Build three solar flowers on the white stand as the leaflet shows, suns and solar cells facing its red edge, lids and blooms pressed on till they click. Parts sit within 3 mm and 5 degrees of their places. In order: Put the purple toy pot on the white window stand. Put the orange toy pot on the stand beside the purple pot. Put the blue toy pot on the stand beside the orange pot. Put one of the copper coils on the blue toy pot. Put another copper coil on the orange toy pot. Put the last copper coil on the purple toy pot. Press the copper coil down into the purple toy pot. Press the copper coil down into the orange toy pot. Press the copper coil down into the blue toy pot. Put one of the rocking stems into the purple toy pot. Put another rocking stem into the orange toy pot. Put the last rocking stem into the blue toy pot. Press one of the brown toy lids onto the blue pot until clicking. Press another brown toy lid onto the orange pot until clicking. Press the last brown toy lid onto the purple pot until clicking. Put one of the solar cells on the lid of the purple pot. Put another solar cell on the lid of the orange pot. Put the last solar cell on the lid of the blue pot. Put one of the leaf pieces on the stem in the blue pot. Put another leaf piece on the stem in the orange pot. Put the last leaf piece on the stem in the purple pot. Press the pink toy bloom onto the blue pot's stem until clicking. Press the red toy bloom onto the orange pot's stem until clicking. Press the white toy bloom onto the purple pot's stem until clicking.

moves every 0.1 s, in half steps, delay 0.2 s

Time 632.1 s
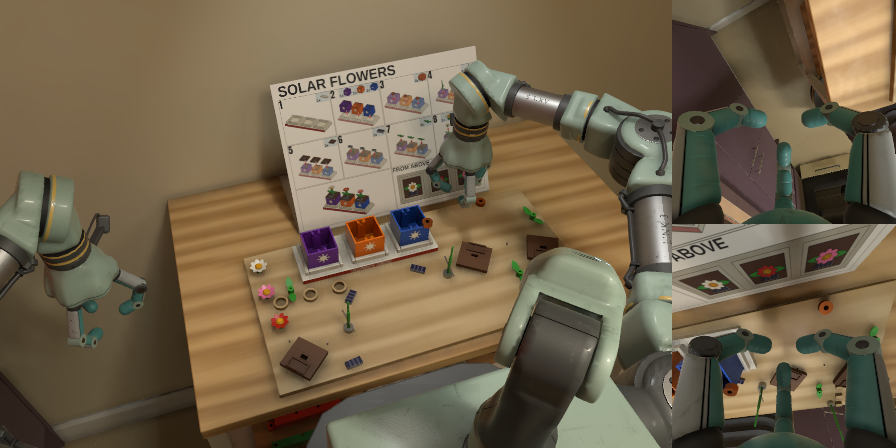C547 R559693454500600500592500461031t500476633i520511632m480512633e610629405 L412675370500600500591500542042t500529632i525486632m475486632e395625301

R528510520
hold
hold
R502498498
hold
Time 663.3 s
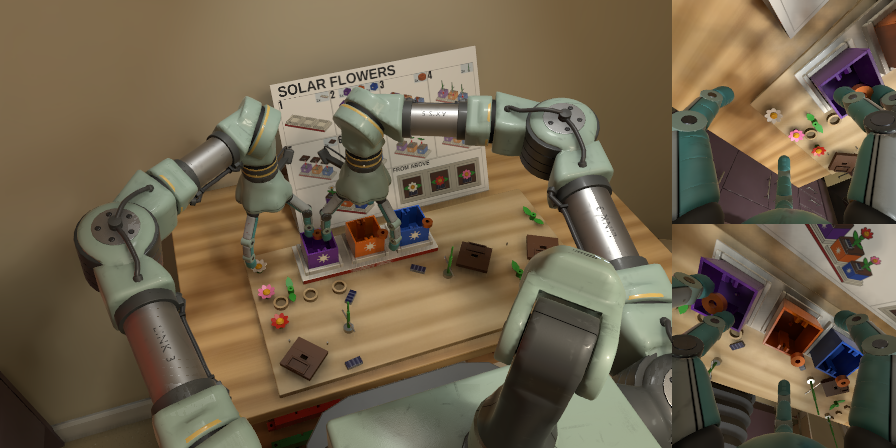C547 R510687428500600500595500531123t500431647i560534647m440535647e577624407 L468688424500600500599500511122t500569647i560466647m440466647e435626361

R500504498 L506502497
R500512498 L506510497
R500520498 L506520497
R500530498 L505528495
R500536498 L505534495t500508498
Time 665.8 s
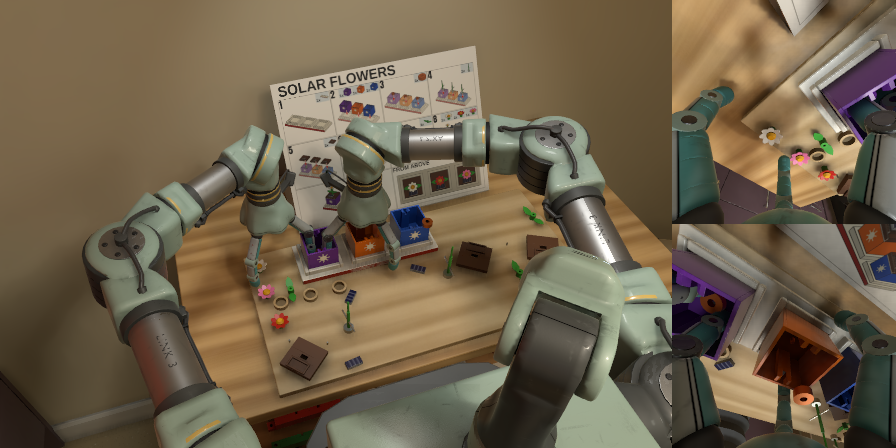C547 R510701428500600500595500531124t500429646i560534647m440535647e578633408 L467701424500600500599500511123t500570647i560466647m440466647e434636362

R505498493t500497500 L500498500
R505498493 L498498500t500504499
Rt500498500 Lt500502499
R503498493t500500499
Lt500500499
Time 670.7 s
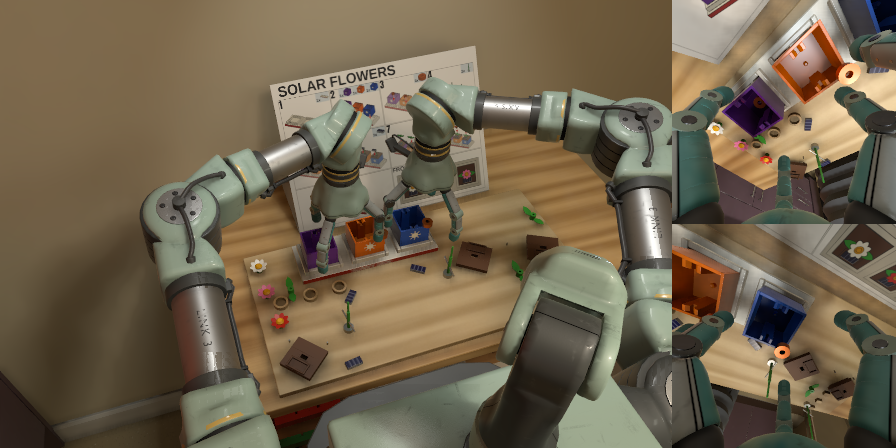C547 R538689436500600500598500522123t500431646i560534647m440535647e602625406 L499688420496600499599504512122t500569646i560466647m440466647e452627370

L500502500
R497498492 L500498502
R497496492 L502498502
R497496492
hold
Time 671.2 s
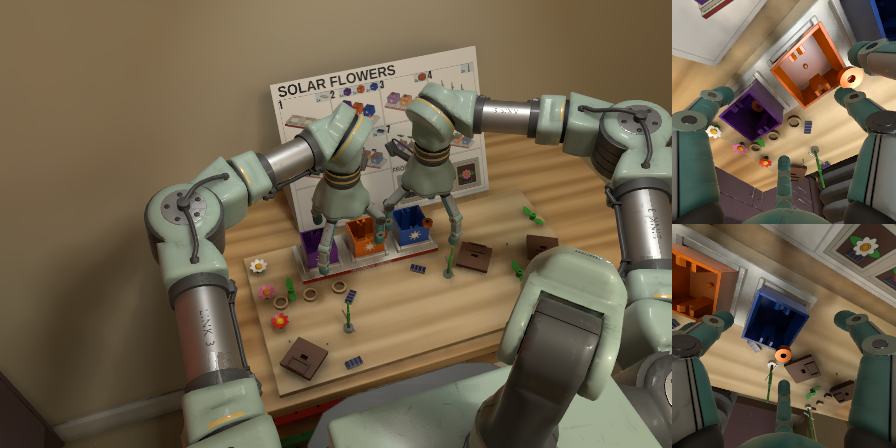C547 R538691435500600500598500522123t500431646i560534647m440535647e602625406 L499690421496600499599504512122t500569646i560466647m440466647e453628370

hold
Rt500499500
hold
R497498496
L496496499
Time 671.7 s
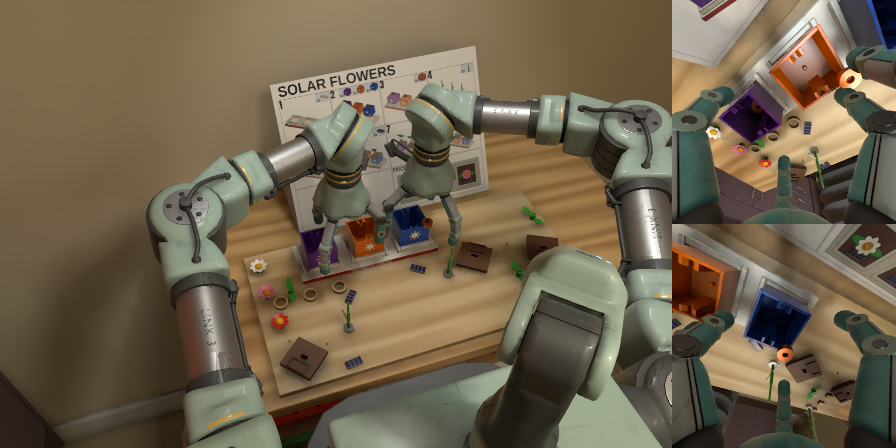C547 R538690435500600500598500522123t500431646i560534647m440535647e602625406 L500690421496600499599504512122t500569646i560466647m440466647e453628370

hold
Rt500498500 Lt500501500
L499498496
hold
hold
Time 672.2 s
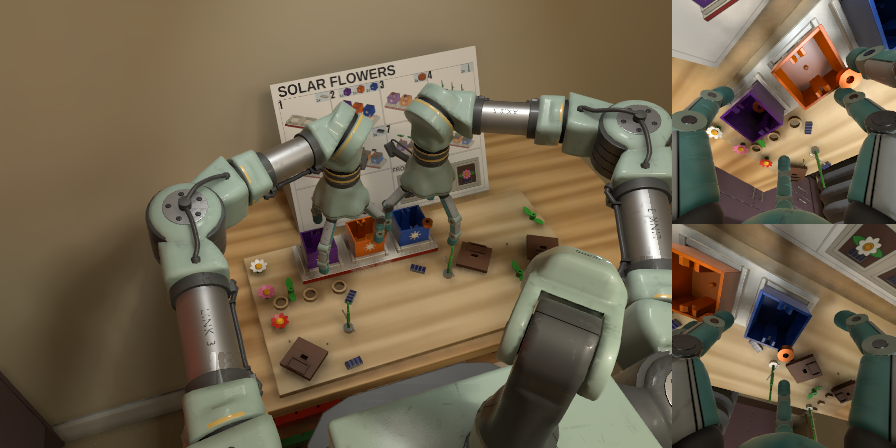C547 R538690435500600500598500522123t500431647i560534647m440535647e602625406 L499690421496600499599504512122t500569647i560466647m440466647e453628370

Rt500499500
R497496496
R497496494 L500498498
hold
hold
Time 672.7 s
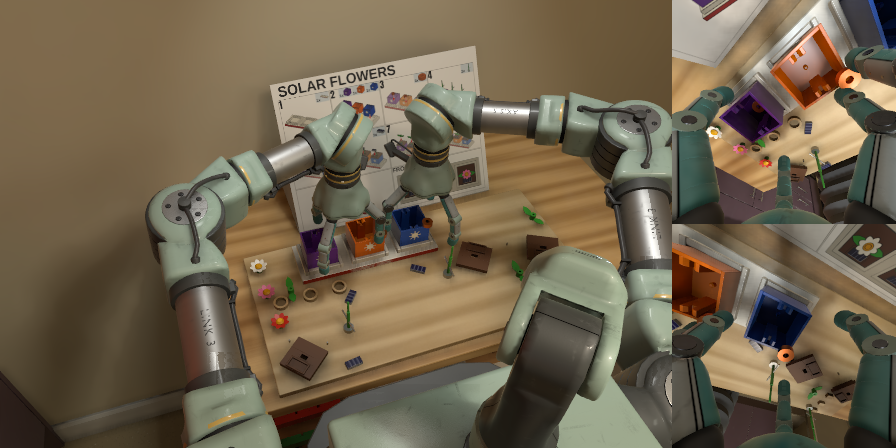C547 R538690435500600500598500522123t500431647i560534647m440535647e602625406 L499690421496600499599504512122t500569647i560466647m440466647e453628370

Lt500502500
hold
hold
Rt500498500
hold
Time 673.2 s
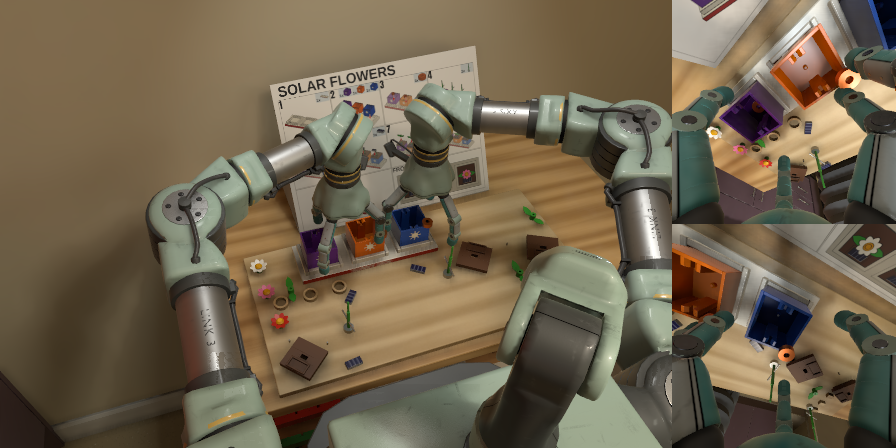C547 R538690434500600500598500522123t500431647i560534647m440535647e602625406 L499690421496600499599504512122t500569647i560466647m440466647e453628370

L500498500
R499498494t500497499
hold
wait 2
R497492494t500496499 L498492500
R497488494 L498488500t500503499
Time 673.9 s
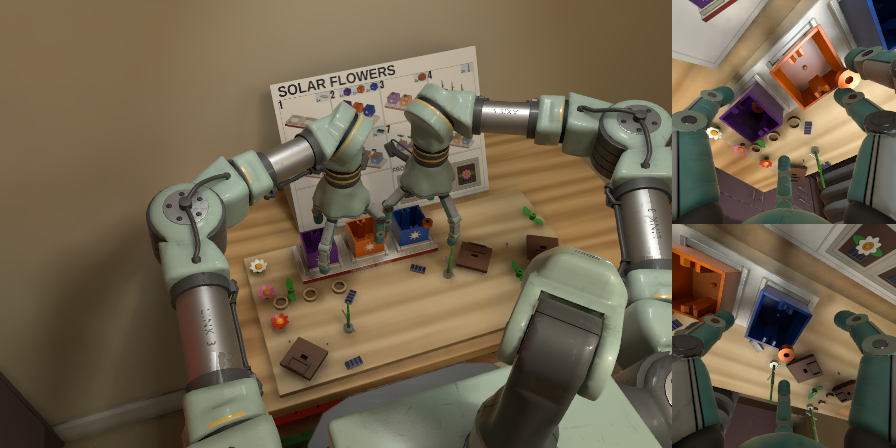C547 R538690434500600500598500521123t500431647i560534647m440535647e602625406 L499690421496600499599504511122t500569647i560466647m440466647e453628370

R497482494 L498482500
R495480495 L498482500
R488484498 L489484504
R478490502t500496499 L477490510
R469494507500498500500 L466494516
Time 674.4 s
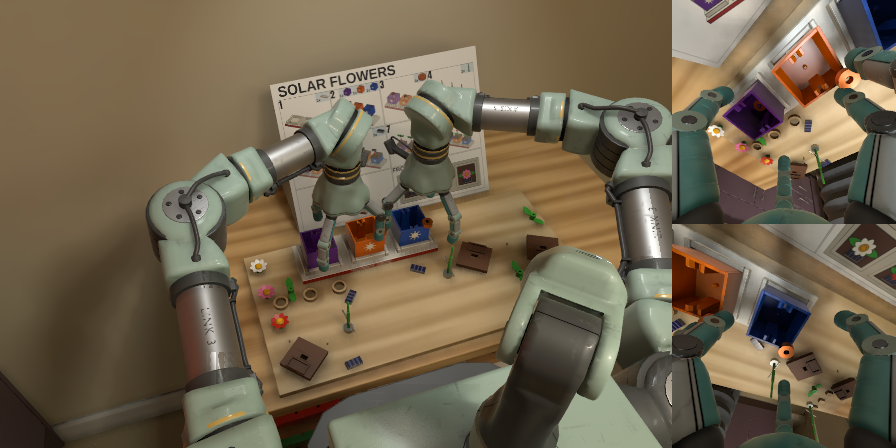C547 R538688435500600500598500521123t500431647i560534647m440535647e602624406 L499688421496600499599504511122t500569647i560466647m440466647e454626370

R463496510 L461498519
R465498510t500495499 L465498518
R470498505 L470498513
L483496507
R491496495 Lt500504499
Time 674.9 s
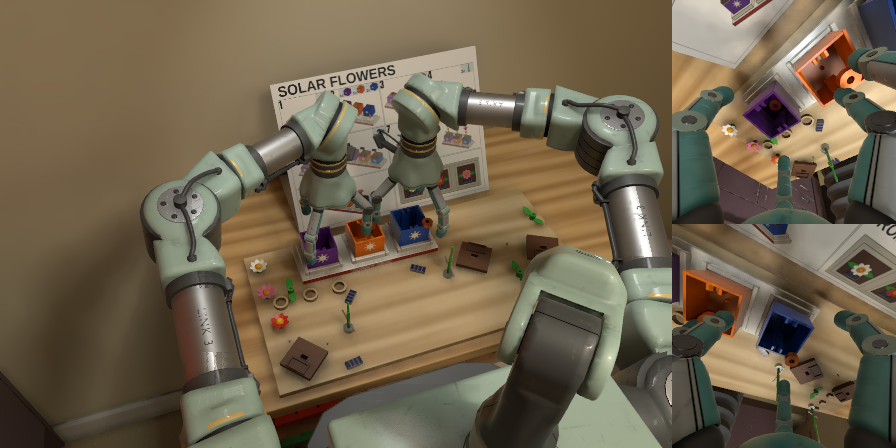C547 R531688438500600500598500521123t500431647i560534647m440535647e594624407 L492687425496600499599504511122t500569647i560466647m440466647e452626369

hold
Rt500494499
hold
hold
hold
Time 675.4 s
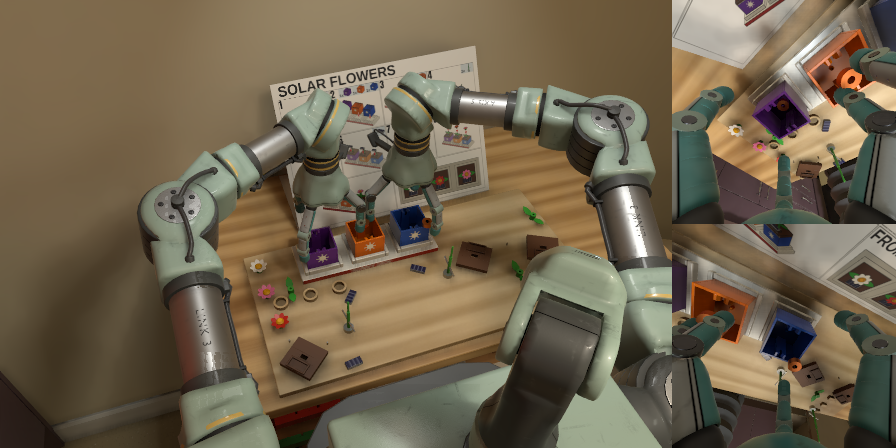C547 R530687438500600500598500521123t500431647i560534647m440535647e593624407 L491687425496600499599504511122t500569647i560466647m440466647e451626369

hold
hold
R499498492t500495498 L502498498t500505499
R501498492 L504498497
hold
R501496492 L504496497
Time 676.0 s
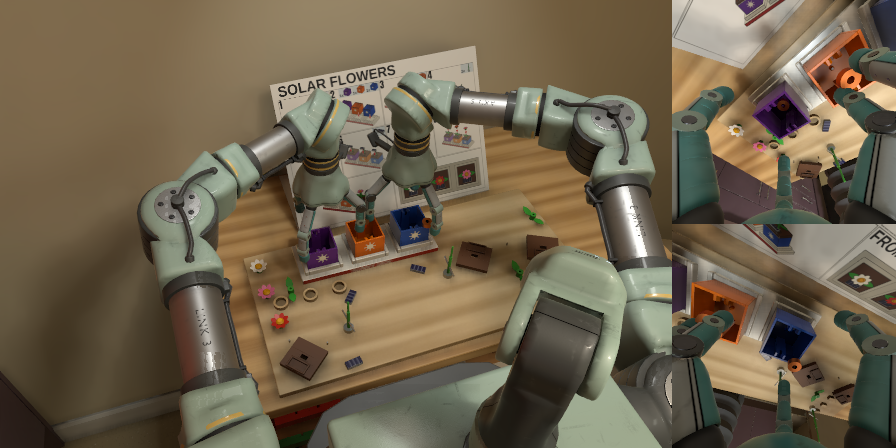C547 R530687438500600501598500521123t500431647i560534647m440535647e593624407 L491687425496600499599504511122t500569646i560466647m440466647e451626369

hold
R499496492
Lt500505500
Rt500494500 L502498500
hold
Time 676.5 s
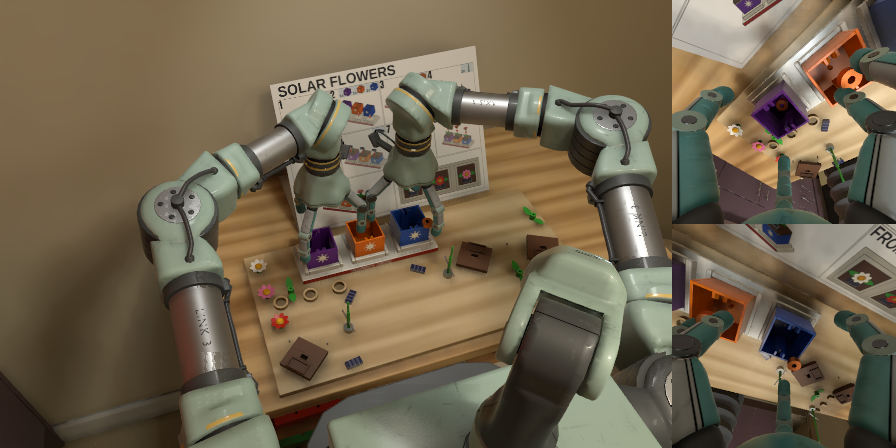C547 R531687438500600501598500521123t500431646i560534647m440535647e594624407 L491687425496600499599504511122t500569646i560466647m440466647e451626369

hold
hold
R497498492
R499502492 L502502498t500504498
R499510492t500494498 L502510498
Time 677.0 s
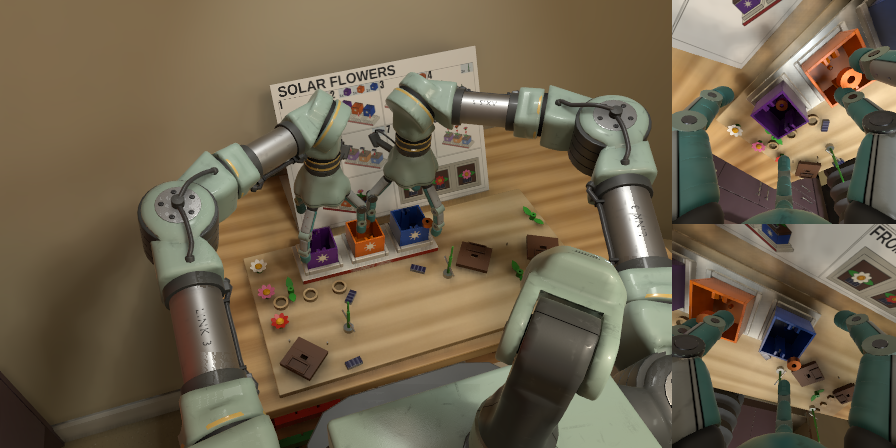C547 R531687438500600501598500521123t500431647i560534647m440535647e594624407 L491687425496600499599504511123t500570647i560466647m440466647e451626369

R499520492 L502520498
R499530492 L502530500
R497534492 L502536500t500505499
R497536492 L500538500
R497536492 L500536500
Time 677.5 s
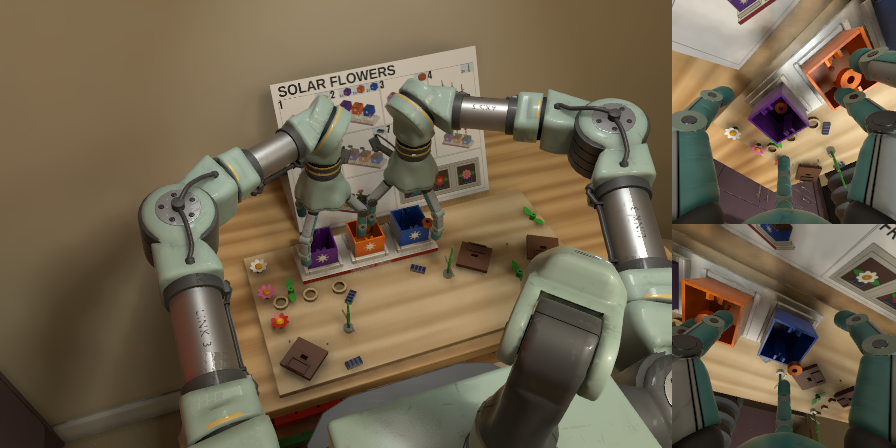C547 R531692438500600500598500521123t500430647i560534647m440535647e594626407 L491691425496600499599504511122t500569646i560466647m440466647e451629369

R497530492 L500530498
R497524492 L502524498502498502500
R497516492 L502518498
R499512492 L502514500
R499510492 L500510500
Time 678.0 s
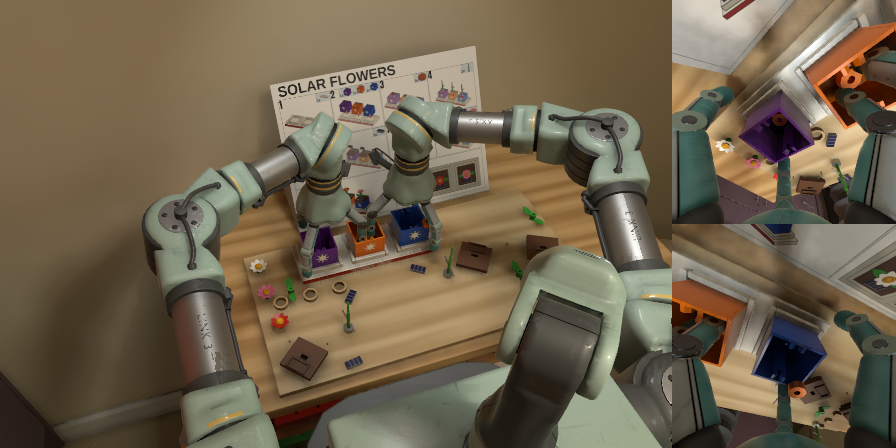C547 R531699438500600500598500521123t500430647i560534647m440535647e594631408 L491698425495600499599505511123t500569646i560466647m440466647e451633370

R497508492 L500506500
hold
L502500498
Rt500495499 L502500498
hold
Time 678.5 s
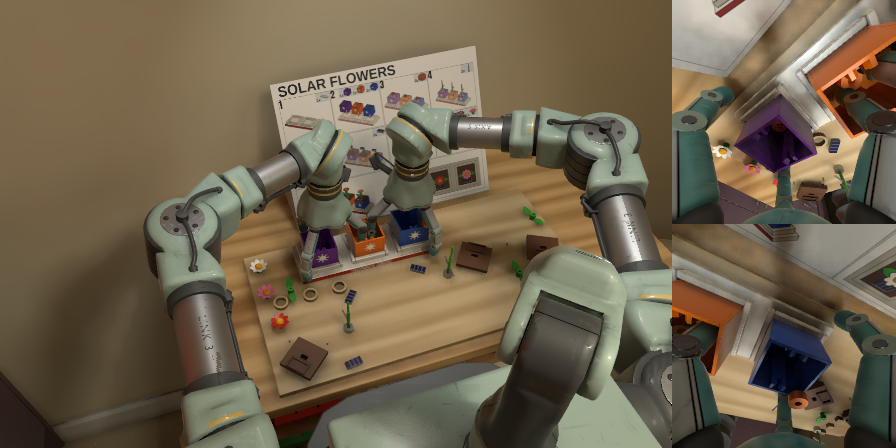C547 R531701438500600500598500521123t500431647i560534647m440535647e594632408 L491700425495600499599505511123t500570646i560466647m440466647e451634370

hold
hold
R497498494
R499498496 L501498496
Lt500505500
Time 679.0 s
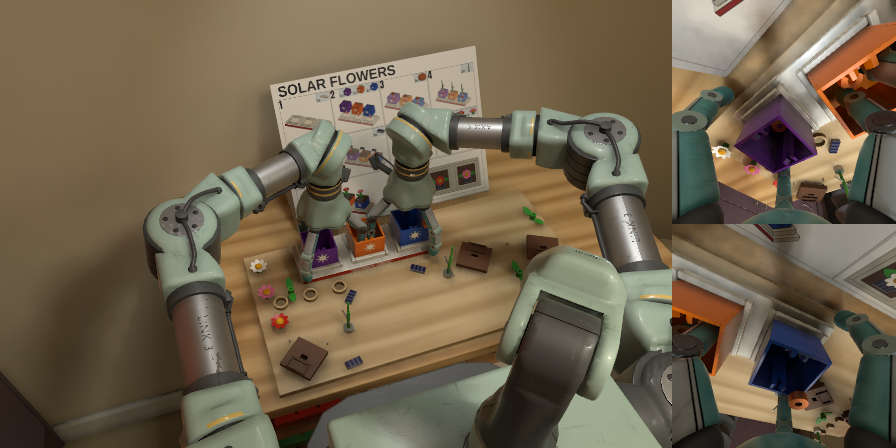C547 R531701438500600500598500521123t500431647i560534647m440535647e594632408 L491700425496600499599505511123t500570646i560466647m440466647e450634370

R500500498t500494499 L499500494
R500500498 L501500492
R500500500 L501500492t500503499
R500498500t500496499 L500498490t500501499
R500498500t500497499 L500498490
